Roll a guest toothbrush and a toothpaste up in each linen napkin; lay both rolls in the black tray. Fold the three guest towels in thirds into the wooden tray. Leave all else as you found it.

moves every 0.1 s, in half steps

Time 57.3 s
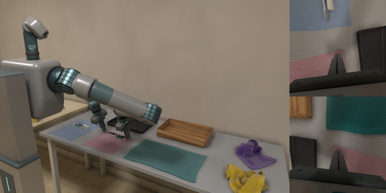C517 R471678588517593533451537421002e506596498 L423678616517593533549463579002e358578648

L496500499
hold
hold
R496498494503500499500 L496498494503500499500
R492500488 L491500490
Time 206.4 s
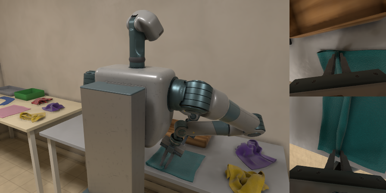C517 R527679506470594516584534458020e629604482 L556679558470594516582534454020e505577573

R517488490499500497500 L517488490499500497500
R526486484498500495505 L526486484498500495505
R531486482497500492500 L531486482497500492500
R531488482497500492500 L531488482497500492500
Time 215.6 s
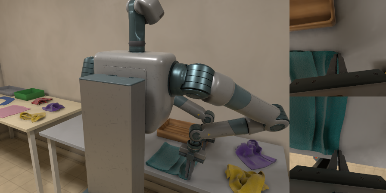C517 R558683486492600504586509451006e640586462 L587683537491600504590510457005e518579553

R500508500501500498490
hold
hold
hold
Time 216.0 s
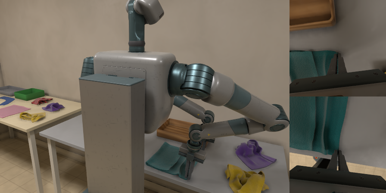C517 R558682486492600505587509451006e640586462 L587683537491600504590509457004e518579553

hold
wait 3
R495496502497500497500 L493492506499500497500
R491484507e492494531 L487480510500500496500
R482468512496500494500 L481462516498500493500
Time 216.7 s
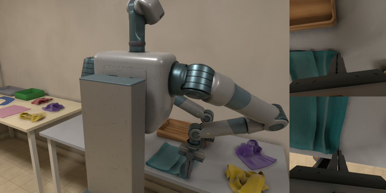C517 R558681487493600504587508451003e639586463 L586681537493600504590508456003e517578555

R475456514496500494500 L475452520498500493500
R473452515497500492500 L471448519496500494500
R473452515497500492500 L470450516496500494500
R473458513497500492500 L471456514496500494500
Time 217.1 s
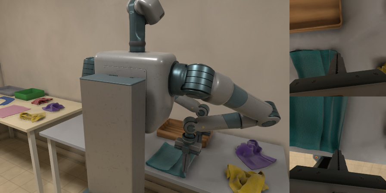C517 R554674489497600502587504450003e636585472 L582674541496600502590504456003e512572564

R473462513497500492500 L473460515496500494500
R473466515497500492500 L473464515496500494500
R474468518497500492500 L472466517496500494500
R472468517494500493500 L470466516497500492500
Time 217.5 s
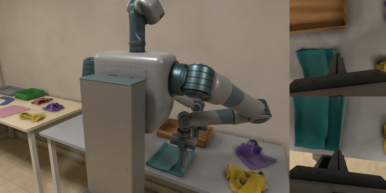C517 R550668492501600500587500450003e632586481 L578668543500600500590500456003e505568570

R470468516495500491500 L469468518495500491500
R467468519495500491500 L467466519495500491500
R464468520496500490500 L463466522495500491500
R461468523494500489500 L459466522494500489500
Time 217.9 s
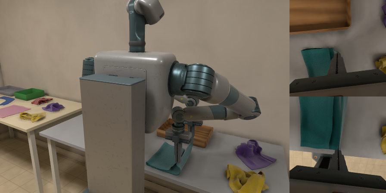C517 R545663495505600497587494450003e625585491 L573663546505600498590495457003e498565577

R458470524494500489500 L456468524494500489500
R456474524494500489500 L456474525494500489500
R456480525494500487500 L456480525494500489500
R458490524494500487500 L458490524494500489500
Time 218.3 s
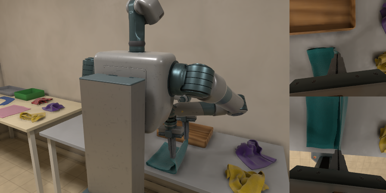C517 R538660499512599494586487451003e615585503 L566659551511599494589488457003e487562584

R460498525496500490500 L458498524494500489500
R461506523495500491500 L461506523496500490500
R461512521495500491500 L461512523495500491500
R463518522495500491500 L461518523497500492500
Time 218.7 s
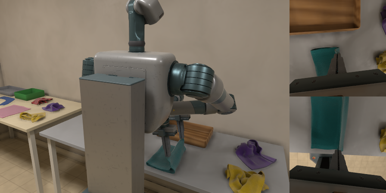C517 R532661503517598491585481451003e606587510 L560660555516598491589482457003e476563588

R463522522497500492500 L461522523497500492500
R465524523497500492500 L463522522495500491500
R464524520497500492500 L463524522495500491500
R466522521497500492500 L464524520495500491500
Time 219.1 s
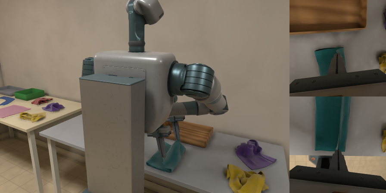C517 R526665507521597488584476452003e597589515 L554664559520597489588477458003e467566590

R466522521497500492500 L464526520497500492500
R466524521497500492500 L466526521497500490500
R466526521497500492500 L466528521497500492500
R469528518497500492500 L469530520497500492500
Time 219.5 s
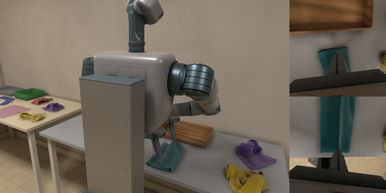C517 R521669511525596486583471452003e588592518 L548669562525596487587472458003e458569591

R472528517497498492500 L471530519497500492500
R475532514 L473534515497500492500
R479534511498500493500 L477536510497500492500
R482534508498500495500 L482534508
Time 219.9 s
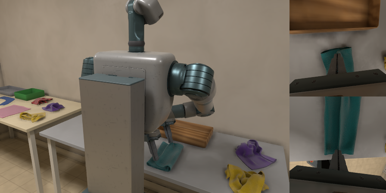C517 R517674513529594485582467453003e581594520 L544674565528595485585468459003e451573591

R487528506498500495500 L485528505498500495500
R492518503 L491518501
L496508500
R499502497
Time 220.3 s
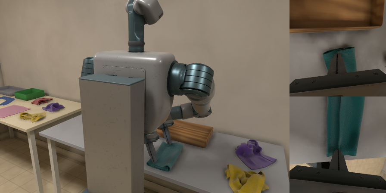C517 R515677514531594484581466453003e577596520 L543677566530594484585466459003e448575591

L501500498
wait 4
R503500497 L504498495
hold
hold
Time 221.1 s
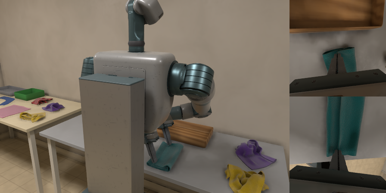C517 R516677514531594484582466453003e577596520 L543678566530594484585466459003e448576591

hold
R501498496
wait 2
R499498497 L498498499
R496498500 L496498500
R490498503 L490496504
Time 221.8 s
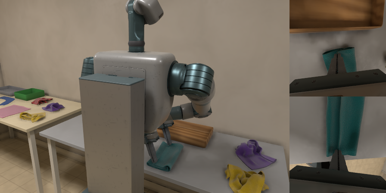C517 R516677514531594484582466453003e577596520 L543678566530594484585466459003e448576591

R486498503 L484496507
R481496505 L481496510
R478496506 L481496510
R478496506 L481496510
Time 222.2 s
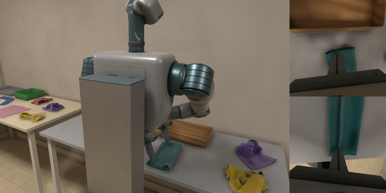C517 R513677515531594484581465453003e575596521 L540677567530594484585466459003e445575591

R481496505 L481496510
R484496502 L484496507
R487496501 L490496504
hold
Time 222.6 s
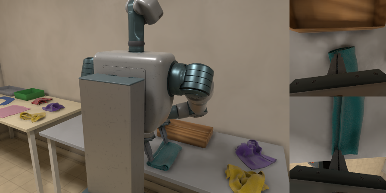C517 R510677516531594484581465453003e572596522 L537677569530594484585466459003e443574591

hold
L500498500
hold
hold
R499498497500500500510 L500496500500500500510
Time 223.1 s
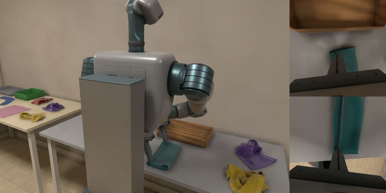C517 R509677516531594484582466453003e571596522 L537677569530594484585466459006e442574591

R498498499500500500513 L498496499500500500513
R496496500 L496494499e501492503
R495492502500500500505 L494492500500500500504
R490486503 L490486503
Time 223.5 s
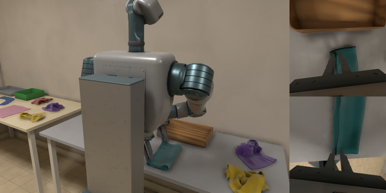C517 R509676517531594484582465453021e571596522 L536676570530594484585466459020e442573592

R487478506500500500504 L487478506500500500505
R485474505 L485474505
R485472505500500500503 L486472503
R490478503500502500500 L491478501500498500500
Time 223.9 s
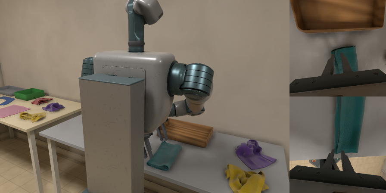C517 R506672518531594484582465453028e569594524 L534673571530594484585466459025e439571592

R497484501503504499500 L496484500499496502504
R503490499504508500500e505490504 L501490498499492504500
R506494496506510500504e509486506 L503492497498488506500
R509494495508514501500 L505494493495484507500
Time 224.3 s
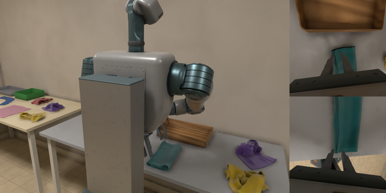C517 R506671518530594485579466449032e569593525 L534671571529594484587467464029e439569593

R509494495508518501500 L505494493494480509505
R509494495511522500500 L507494492494476510500
R509496493513526501504 L509494493493474512500
R511496494514528501500e524490499 L510494491493470512500
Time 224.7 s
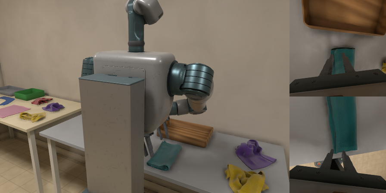C517 R508670517528595487572470438036e572592524 L535670570526595484593471477034e441570593

R514496493516532502500e526476506 L510496491492466514504
R516496493518534503500e529478503 L510496491492462516500
R516496491518536503505 L512496492492460516500
R516496491518538503500 L513496490493460519500
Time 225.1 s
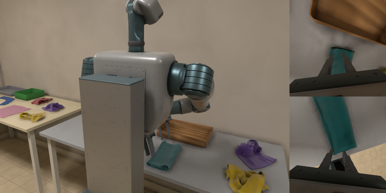C517 R510670517524597491560478423041e576590524 L537670569521597484598479498038e446570593

R516496491518540503500 L513496490493458519504
R516496491518542503500 L513496488493456519500
R517498490519544505504 L513496490495454519500
R519498490519544505500 L513496490495452519500
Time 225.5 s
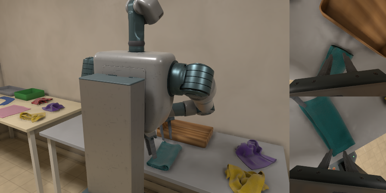C517 R513669516521598496540488409045e581592521 L539670568514598485597490523042e451570592

R518498492519544507500 L513496488495452519505
R518496492519544507500 L513496490497452518500
R516496491517546507504 L513496490497452518500e541496495
R516496491517544507500 L513496490497454518500e543496494
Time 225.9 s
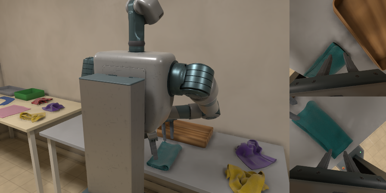C517 R515669515517599501516498401049e588596516 L541669567508599485588500548047e457571591

R516498491516544508500 L513496490499454519504e542498493
R516498491516542508500 L511496489499456519500e538502491
R516498493515542510505 L511496489500456517500
R516498493513538510500e534506473 L510496491500458515500
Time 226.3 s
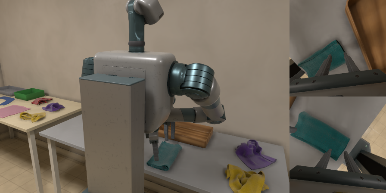C517 R518669514512599506492507401054e593600510 L543669565502599485573509568051e463570590

R514498493512536509500e532492485 L509498493500460515504
R513498494512534507500e528490489 L509498493501464513500
R511498494510532508504 L509498495501466513500
R511498494510530508500 L507498492502470512500
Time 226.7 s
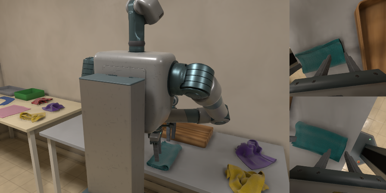C517 R520669513509599510473512404058e597600507 L544669565497599485556514581055e468571589

R509498493508526507500 L507498492502472512505
R509498495507522505500 L505498493503476510500
R506498496505518504504 L504498495502480507500
R503498497503512503500 L501498496502486505500
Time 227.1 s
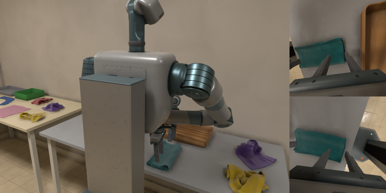C517 R522669512507599513461515409062e600602503 L545669564493599486544516588060e471571588

R501498496503508503500 L501498498
L501498498501496503500
L501498498500498500503
hold
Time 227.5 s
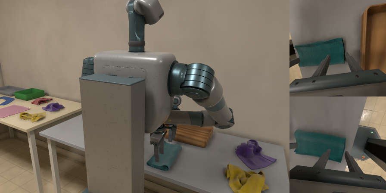C517 R522669512507599513459515410062e601603502 L546669564493599486542516590063e472571587

hold
hold
L498498499
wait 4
L496498499
hold
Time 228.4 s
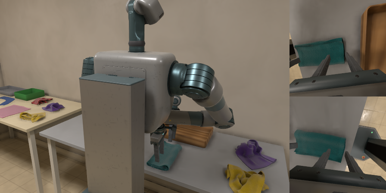C517 R522669512507599513459515410062e601603502 L545669564493599486542516590063e472571587

hold
hold
hold
R498504499 L498502499
R498508499 L498506499
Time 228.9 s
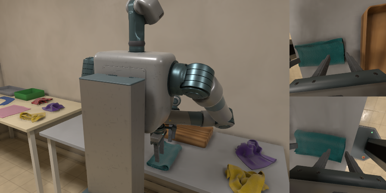C517 R522669512507599513459515410062e601603502 L545669564493599486542516590063e472571587

R499516497 L498516499
R499524497 L499524497
R499532497500502500500 L499530497500502500500
R499536497 L499534497
